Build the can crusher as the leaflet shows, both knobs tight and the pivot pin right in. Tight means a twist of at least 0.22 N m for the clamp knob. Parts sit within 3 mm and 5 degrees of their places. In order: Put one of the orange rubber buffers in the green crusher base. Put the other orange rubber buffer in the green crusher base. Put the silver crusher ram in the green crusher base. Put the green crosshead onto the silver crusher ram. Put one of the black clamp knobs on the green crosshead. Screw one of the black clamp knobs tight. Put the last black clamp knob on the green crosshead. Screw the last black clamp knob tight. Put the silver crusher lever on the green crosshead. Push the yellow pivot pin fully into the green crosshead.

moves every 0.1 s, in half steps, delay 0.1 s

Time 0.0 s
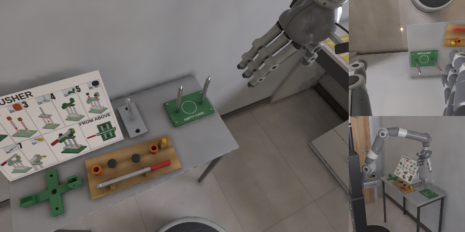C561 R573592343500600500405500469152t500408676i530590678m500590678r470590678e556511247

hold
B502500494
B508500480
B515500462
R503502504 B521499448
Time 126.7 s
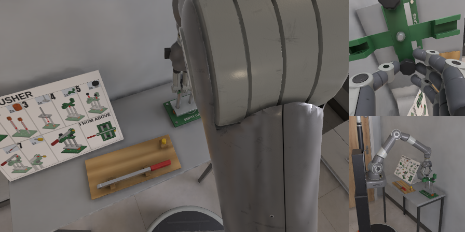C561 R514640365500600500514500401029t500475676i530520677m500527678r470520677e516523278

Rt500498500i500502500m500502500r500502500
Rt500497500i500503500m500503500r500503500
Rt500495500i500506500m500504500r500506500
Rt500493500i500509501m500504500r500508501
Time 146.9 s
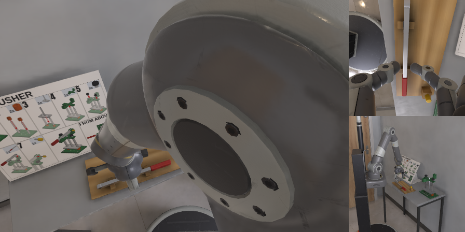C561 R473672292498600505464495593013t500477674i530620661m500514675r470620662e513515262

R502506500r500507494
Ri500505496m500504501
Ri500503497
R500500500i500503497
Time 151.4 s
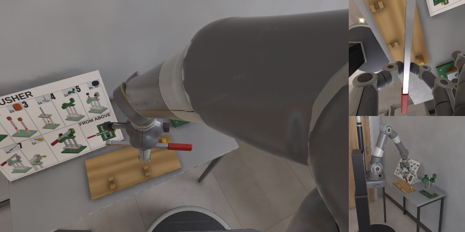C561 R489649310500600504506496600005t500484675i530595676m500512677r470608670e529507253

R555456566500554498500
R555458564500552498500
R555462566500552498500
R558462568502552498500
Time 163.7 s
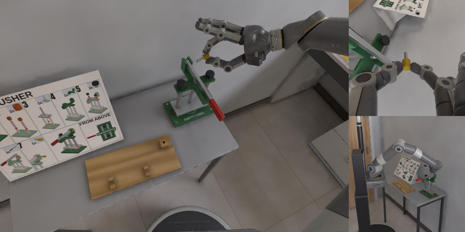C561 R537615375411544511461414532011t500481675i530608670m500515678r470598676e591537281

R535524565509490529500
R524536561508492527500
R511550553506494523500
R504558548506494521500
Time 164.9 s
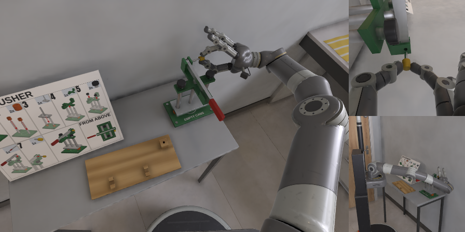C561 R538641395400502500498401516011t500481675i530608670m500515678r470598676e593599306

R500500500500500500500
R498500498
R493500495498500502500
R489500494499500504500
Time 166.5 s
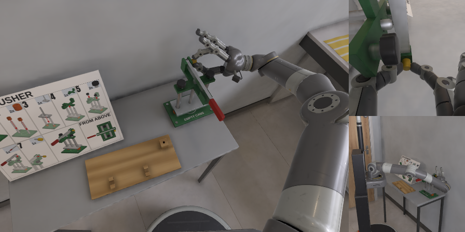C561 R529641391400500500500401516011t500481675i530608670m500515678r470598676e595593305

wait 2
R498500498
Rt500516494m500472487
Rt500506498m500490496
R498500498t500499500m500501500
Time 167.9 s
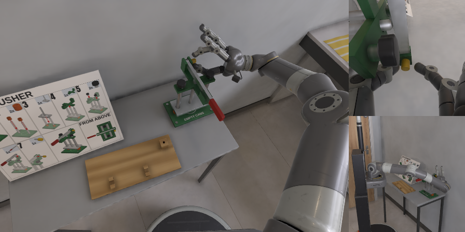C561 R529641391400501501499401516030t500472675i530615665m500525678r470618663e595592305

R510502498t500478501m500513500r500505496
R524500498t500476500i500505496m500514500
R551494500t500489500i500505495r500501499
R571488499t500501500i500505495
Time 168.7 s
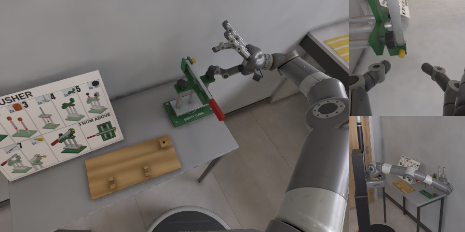C561 R549637391400501501499401516061t500456676i530620661m500540678r470622659e598596302

R514494500
Ri500504497
hold
hold
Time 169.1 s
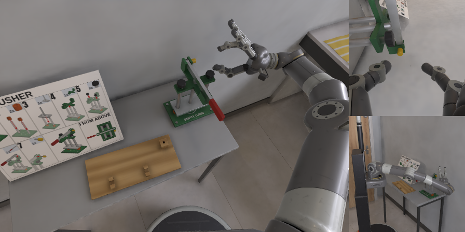C561 R551636391400501500500401516060t500457676i530624658m500540678r470622659e599597302

Ri500501499
hold
hold
hold
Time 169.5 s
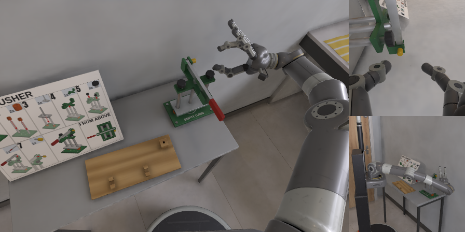C561 R551636391400500500500401516060t500457676i530625657m500540678r470622659e599597302

hold
hold
hold
hold
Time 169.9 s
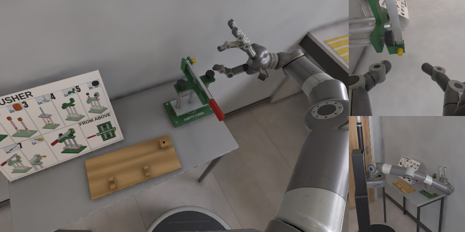C561 R551636391400500500500401516060t500457676i530625657m500540678r470622659e599597302

done
